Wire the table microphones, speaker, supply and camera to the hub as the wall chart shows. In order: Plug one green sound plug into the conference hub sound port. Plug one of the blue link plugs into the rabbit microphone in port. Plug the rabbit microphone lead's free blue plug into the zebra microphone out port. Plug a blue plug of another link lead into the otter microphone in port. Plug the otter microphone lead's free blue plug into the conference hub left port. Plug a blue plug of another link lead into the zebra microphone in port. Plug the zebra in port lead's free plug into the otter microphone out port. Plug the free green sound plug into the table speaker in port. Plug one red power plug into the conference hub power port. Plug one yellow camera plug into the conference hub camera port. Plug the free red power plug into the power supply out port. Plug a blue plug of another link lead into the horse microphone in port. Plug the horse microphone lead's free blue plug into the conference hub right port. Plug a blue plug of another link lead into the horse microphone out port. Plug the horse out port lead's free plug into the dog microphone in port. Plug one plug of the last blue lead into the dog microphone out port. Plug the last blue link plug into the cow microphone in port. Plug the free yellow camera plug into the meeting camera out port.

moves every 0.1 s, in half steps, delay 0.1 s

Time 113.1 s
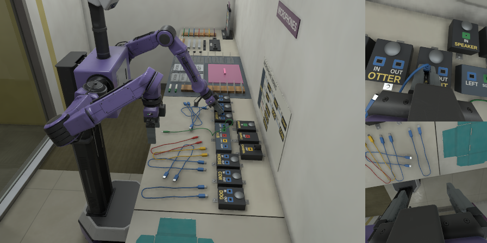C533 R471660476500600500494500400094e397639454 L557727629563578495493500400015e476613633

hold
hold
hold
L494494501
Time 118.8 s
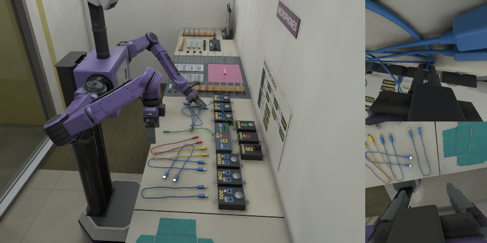C533 R470660476500600500494500400094e397638454 L533736660573564476531500595015e446645713

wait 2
L500486500
L500470500
L502440501503502499500
L502416501508504498500
L503406502517512497500e482430502
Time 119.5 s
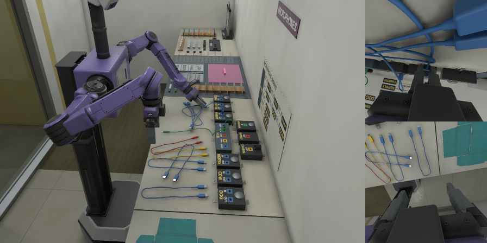C533 R470660476500600500494500400094e397638454 L533730660573564476532500595015e443640714

L507414504530522494500
L511436512544536491500
L515462517558546488500
L518482519566552486500
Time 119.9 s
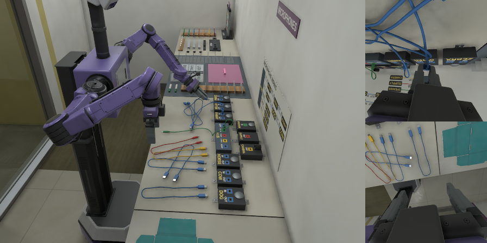C533 R470660476500600500494500400094e397638454 L534717660572565477545482588015e443627712

L518492519569556486500
L517494518569556486500
L517496518568556487500
L518496517570558488500
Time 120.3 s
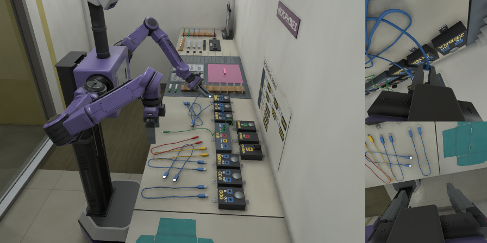C533 R470660476500600500494500400094e397638454 L537716664571568480565448556015e449618706

L518496517569558490500
L518496517569558490500
L518498517568560492500
L518496517568560492500
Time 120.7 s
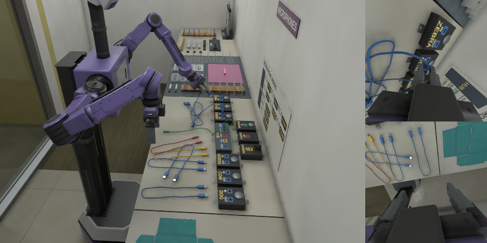C533 R470660476500600500494500400094e397638454 L540715666569570484572431508015e455610697

L517496518568560492500
L517496518568560492500
L517496518567562493500
L518498517565562495500
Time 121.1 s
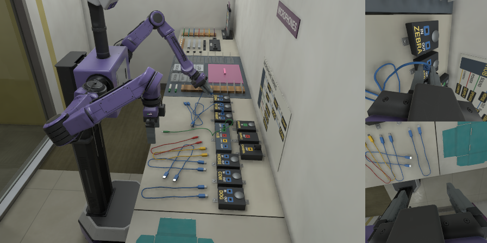C533 R470660476500600500494500400094e397638454 L543714669568572488562435456015e460606688

L518498517565562495500
L516498515564562497500
L518496517564562497500
L522500517564564497500
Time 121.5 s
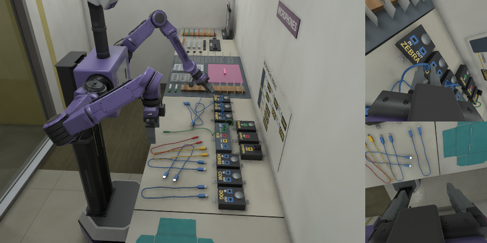C533 R470660476500600500494500400094e397638454 L546714672566575491537458417015e463603681

L530506517562562497500
L546520514556556498500
L561530509546546499500
L560534503532532499500
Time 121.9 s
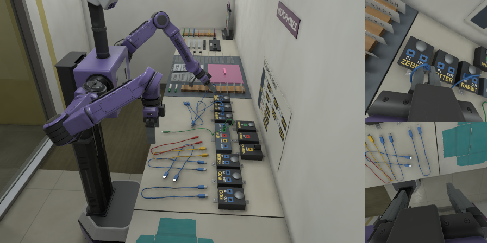C533 R470660476500600500494500400094e397638454 L552716675565576495504489401015e469607676

L547530502517518499500
L528524501
L513518502
L504516501
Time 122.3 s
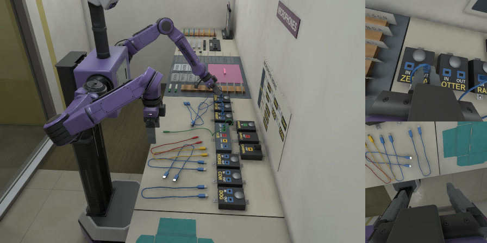C533 R470660476500600500494500400094e397638454 L559721675564577496493500400015e472613675

L500516500
L500514500
L500514500
hold
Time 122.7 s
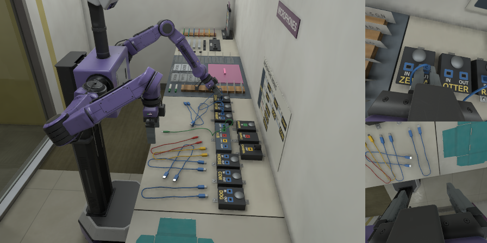C533 R470660476500600500494500400094e397638454 L560723675564576496493500400015e474615675

hold
hold
hold
L500516500502500501500
L497530501504500501500
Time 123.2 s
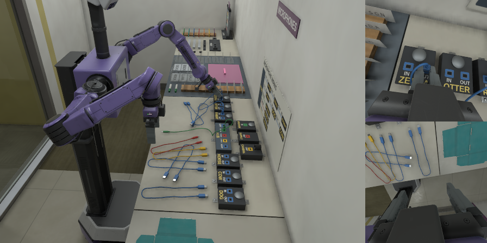C533 R470660476500600500494500400094e397638454 L560724675565576496493500400015e474615674

L497538501
L496540499
L494542501
L494542501
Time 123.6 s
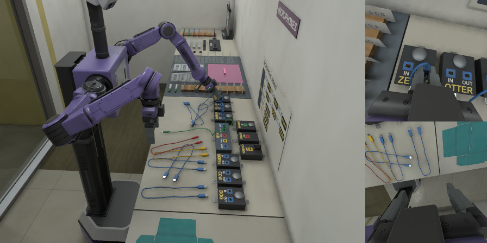C533 R469660475500600500494500400094e397638454 L560726675567574498494502400015e476617670

hold
hold
L497524501
L499514502
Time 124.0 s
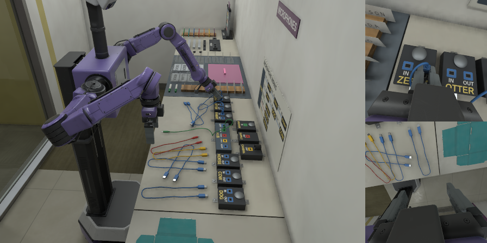C533 R469660475501600500494500400094e397638454 L560727675568574497494502400015e476617671

L500504500
L502496501
L502494501
hold
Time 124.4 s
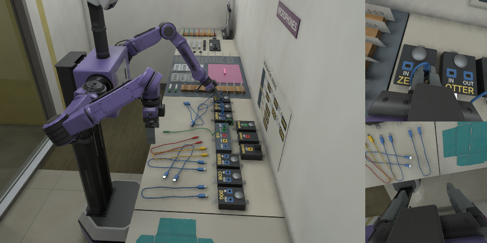C533 R470660476500600500494500400094e397638454 L560727675565576497493502400015e475616672

hold
hold
L500494500501500498513
hold
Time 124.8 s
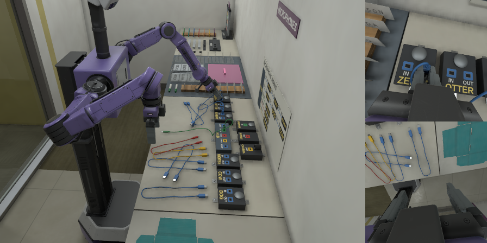C533 R470660476500600500494500400094e397638454 L560727675564577497493502400015e475616672

hold
hold
L494496501
L487486501
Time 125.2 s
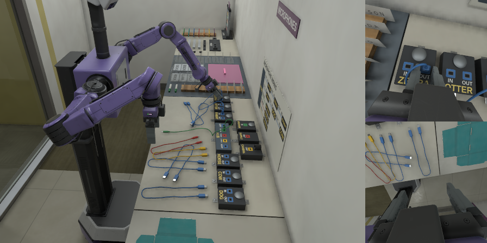C533 R470660476500600500494500400094e397638454 L560726675565576497493502400028e475616672

L468464501499500502500
L447438501
L428416493491496506500
L414408477481490514500
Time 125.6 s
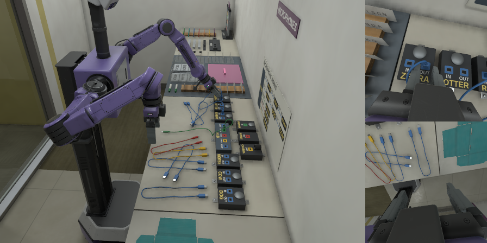C533 R471660476500600500494500400094e397638454 L554719675564577497493502400028e470606673

L414420453468484527500
L418444427456476541500
L429466408448472550522e443496573
L438484397446466558500e471518560
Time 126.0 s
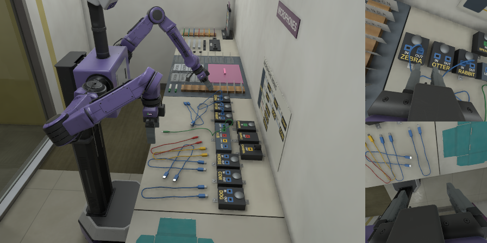C533 R470659476500600500494500400094e397638454 L540707667553584488505484401033e457597682

L445494394447464563500e494528542
L448498394449462567500
L448498394451462568500
L446496393454462570500
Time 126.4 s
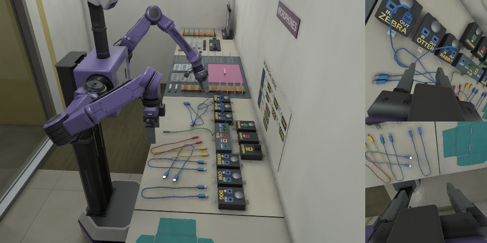C533 R470660476500600500494500400094e397638454 L531706650526592470534463414050e457601687

L446496393458462571500
L446494393463462574500
L447504391467464576500
L449518392469464580500
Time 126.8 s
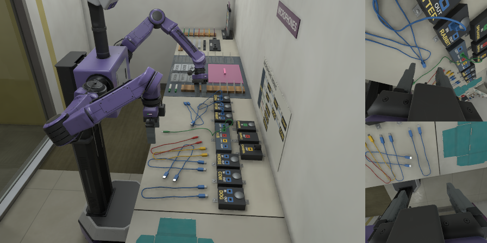C533 R470660476500600500494500400094e397638454 L522705633498588452566466434050e464606684

L452544399474468576500
L457570412478474570500
L466580432484480554500
L477572454489486538500
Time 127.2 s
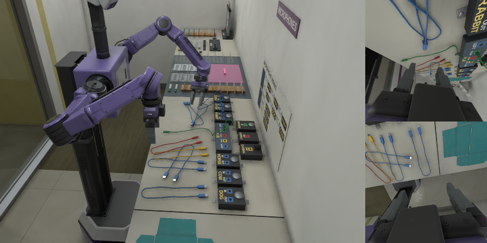C533 R470660476500600500494500400094e397638454 L515713617473574438586490450050e474618677

L488550475
L493526488
hold
L498502499499500502500
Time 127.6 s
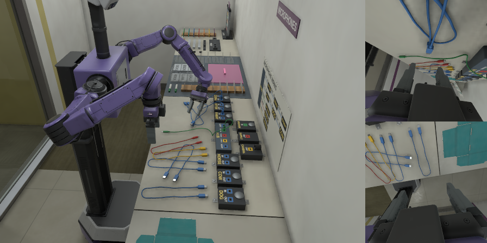C533 R470660476500600500494500400094e397638454 L512721613467568435589500454050e477625675

hold
hold
hold
L498524492496498502473
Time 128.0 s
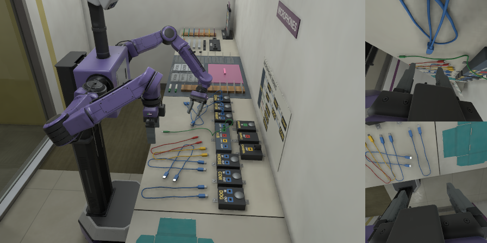C533 R470660476500600500494500400094e397638454 L512721613466567434589500454050e477625675

L495546485492498504500
L495562485
L498560492494498501500
L499546497
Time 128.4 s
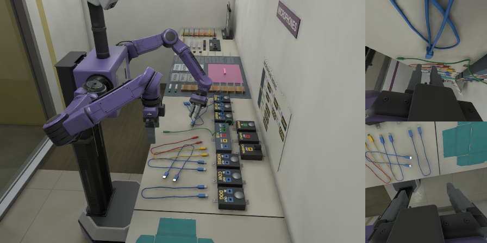C533 R470660476500600500494500400094e397638454 L512728611465565432589501455023e479633674

L499532502
L501518506
L505508510
L505502510
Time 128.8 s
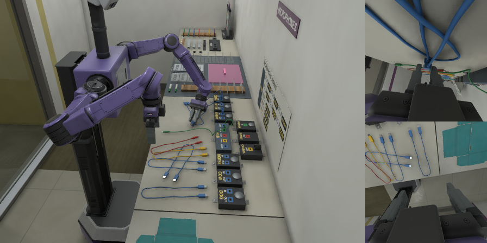C533 R470660476500600500494500400094e397638454 L512733611466564431590500455023e480636674

L504500508
hold
hold
hold
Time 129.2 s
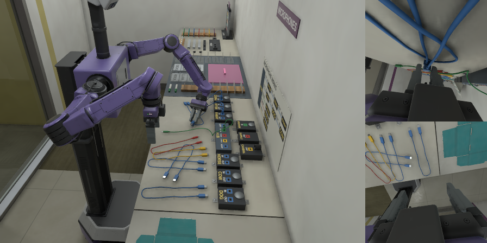C533 R470660476500600500494500400094e397638454 L513733612466564431590500456023e480636674

L500500500500500500477
hold
hold
hold
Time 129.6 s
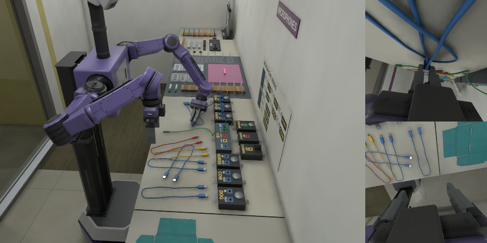C533 R470660476500600500494500400094e397638454 L513733612466564431590500456015e480636674

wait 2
L497488498
L494478491
L485474471
L475476448
L463478425
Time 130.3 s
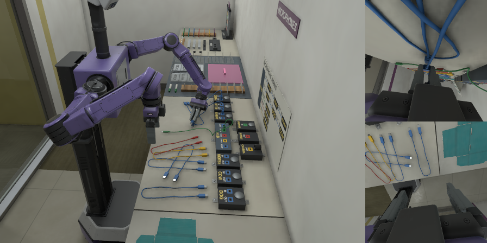C533 R470660476500600500494500400094e397638454 L511730609466564431590500456015e480633673

L458474415
L463454425e497460483
L473430446e489448495
L489404476502502494500e476428508
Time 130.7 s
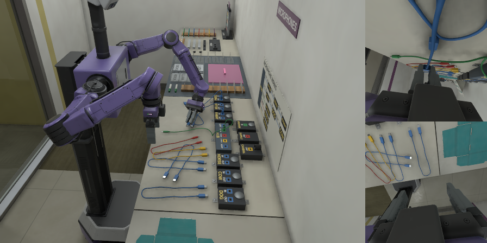C533 R470660476500600500494500400094e397638454 L505725597466564431590500456015e479626670

L504394505503506485500
L524406537506512468500
L543432562513516451500
L558464583518524436500
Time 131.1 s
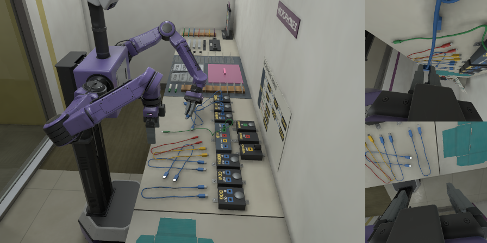C533 R470660476500600500494500400094e397638454 L506709598471569434587491452015e473613674

L568486597525528425500
L572500605528532420500
L576504607534534419500
L576504610537536421500
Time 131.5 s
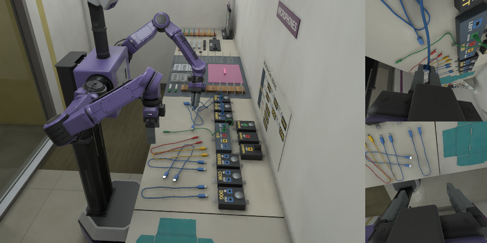C533 R470660476500600500494500400094e397638454 L517706614495585447569465437015e466604677

L576502610542538425500
L576502610545538427500
L576500610549538429500
L579500609553538430500
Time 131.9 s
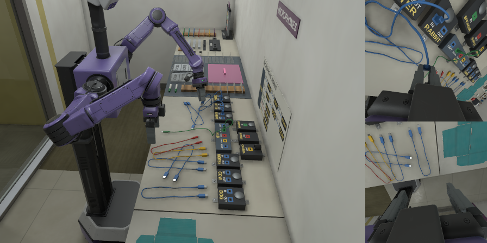C533 R470660476500600500494500400094e397638454 L530707632524591465536459416015e462598676

L579502609557538435500
L584514605559534439500
L589528594557532446500
L592550572547524457500
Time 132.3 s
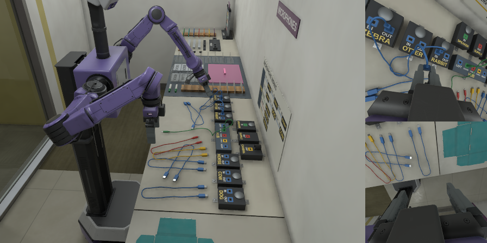C533 R470659476500600500494500400094e397638454 L543708649551585485505480402015e464596666

L588566548534518470500
L569566526519510482500
L546554511
L524532504
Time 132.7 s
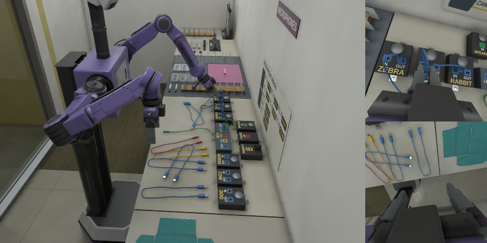C533 R471660476500600500494500400094e397638454 L556717657564577495493499400015e474607658

hold
hold
hold
hold
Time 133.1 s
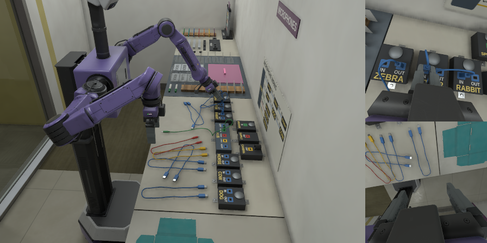C533 R470660476500600500494500400094e397638454 L558720658565576495493500400015e475609657

hold
L500506500504500501500
L499512502508500503500
L500516500
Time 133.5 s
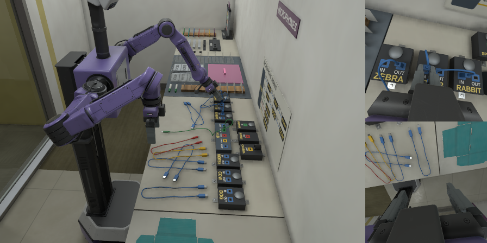C533 R470659476500600500494500400094e397638454 L558721658564576496493501400015e476609655

L500516500
L500516500
L499514502
L499510502
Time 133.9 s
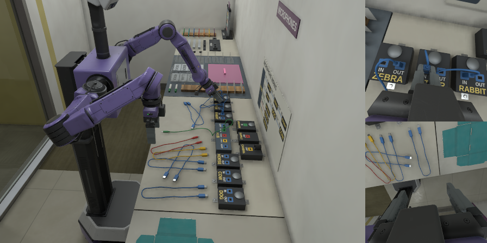C533 R470660476500600500494500400094e397638454 L558724658564577498493503400015e477611653

L499506502
hold
hold
hold
hold
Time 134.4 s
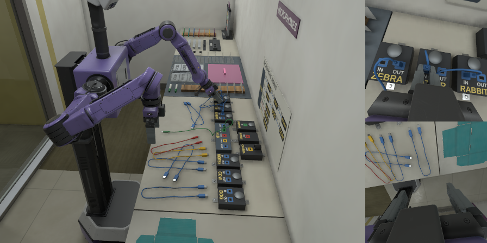C533 R470660476500600500494500400094e397638454 L558724658564577498493503400015e477612653

L499516502
L497528501497500501500e510522495
L496538502e513528494
L494538501497500501500e512526493
L494540501e510524495
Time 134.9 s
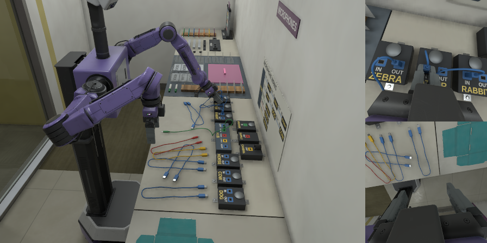C533 R470659476500600500494500400094e397638454 L558726658566575496493502400015e479614652

L493538500e508520498
hold
hold
L494526501
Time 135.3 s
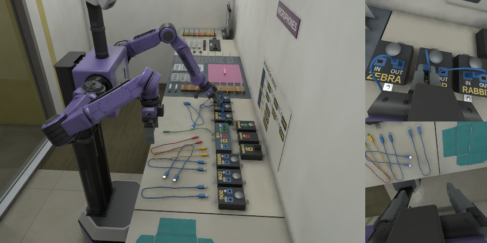C533 R469659475501600500494500400094e397638454 L558726658567574496493501400015e479615652

L497514501
L500506500
L500498500
L500496500
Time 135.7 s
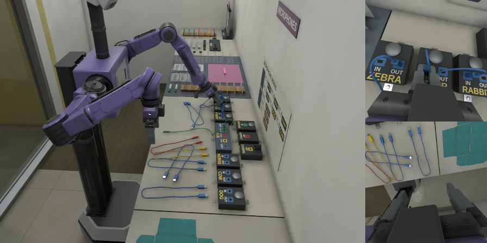C533 R470660476500600500494500400094e397638454 L559726658565575496493501400015e478614653

hold
hold
hold
L500496500500500500513
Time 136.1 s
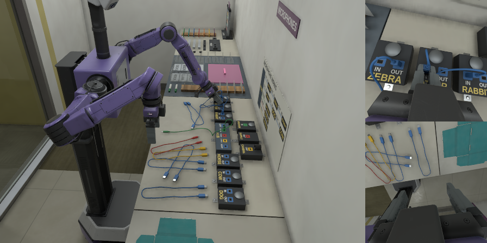C533 R470660476500600500494500400094e397638454 L559726658564577496493501400015e478614654

hold
hold
hold
L494496501
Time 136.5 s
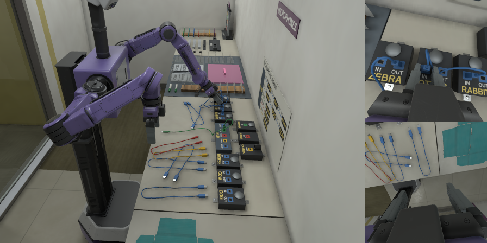C533 R470659476500600500494500400094e397638454 L559726658564577496493501400028e478613654

L487486501
L468464501
L448436499497498501500
L430418494492496504500
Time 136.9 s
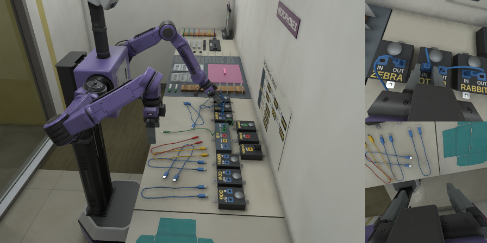C533 R471660476500600500494500400094e397638454 L556723658564577496493501400028e475607653

L417412484480490513500
L417424467466484523500
L424446448451478535500
L436470434443474544522
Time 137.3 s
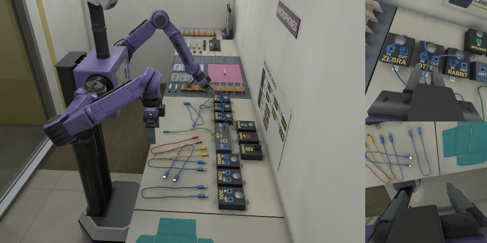C533 R470660476500600500494500400094e397638454 L543709655559581491500489401028e463594665

L447488424438470550500
L453498422438468555500
L457502419438466558500
L456502421441466561500
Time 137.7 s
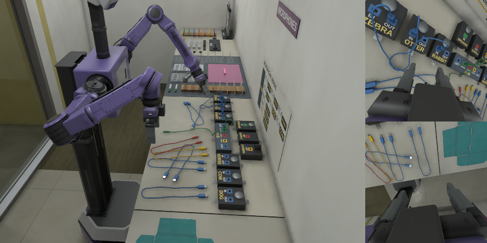C533 R470659476500600500494500400094e397638454 L534707643538588471524460412050e459600683

L456502421444466564500
L455500423447466566500
L455500423450468570500
L455498423453468572500
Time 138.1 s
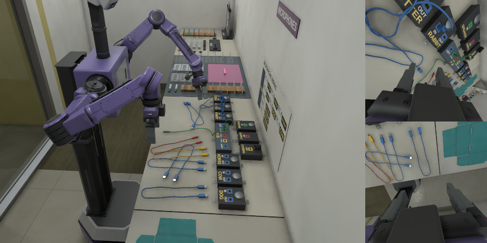C533 R470659476500600500494500400094e397638454 L526707630515584449556450434050e461609689

L457498424456470574500
L457506424460472576500
L458522425463476579500
L460548430468478575500
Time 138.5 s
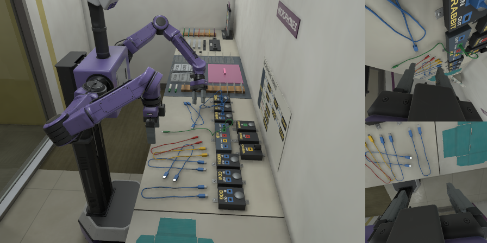C533 R470659476500600500494500400094e397638454 L519708617492571430584467457050e468618688

L466574439472482568500
L471582453479486553500
L482572469486492536500
L490548482492496519500
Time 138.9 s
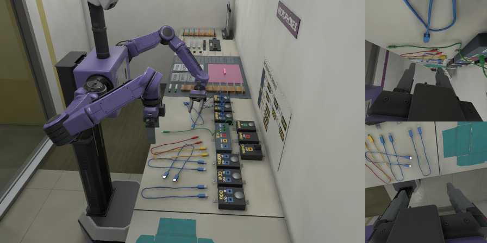C533 R470660476500600500494500400094e397638454 L514719607476553419595496469050e475633683

L496526492
hold
hold
hold
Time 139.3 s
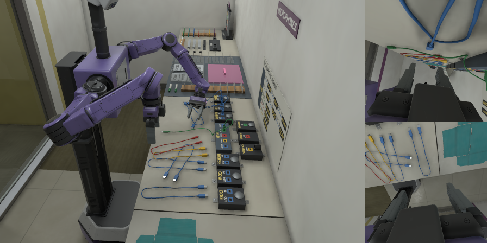C533 R470660476500600500494500400094e397638454 L513724606474550418595500470050e477636682

L499524502500500500484
L499546502
L499560502500502500500
L502558501
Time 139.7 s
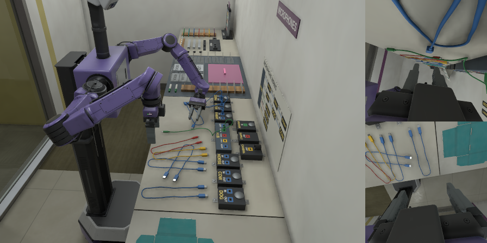C533 R470660476500600500494500400094e397638454 L512728606473550418595500470034e478640680

L500546500
L500532500
L498518499
hold
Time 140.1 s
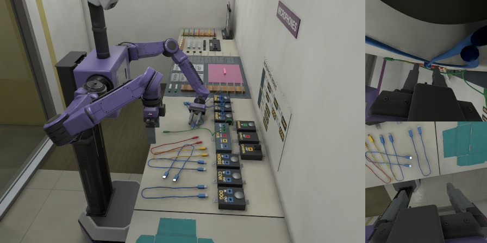C533 R470660476500600500494500400094e397638454 L513735606473550418595500469034e479645678

hold
hold
L500500500500500500466
hold
